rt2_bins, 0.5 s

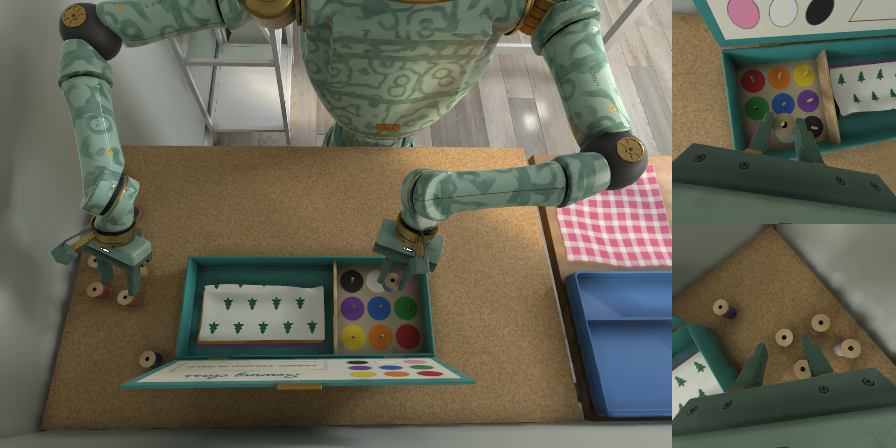R 526 -538 84, 48 -23 -85, -42 -91 1, 48. L 527 -18 104, 44 -17 -88, -34 -94 0, 29. Base. Camera 706 -149 842, -37 3 -93, 1 100 3

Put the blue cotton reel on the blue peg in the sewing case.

0 128 128 128 128 128 128 144 133 125 125 128 128 128 201 128 128 128
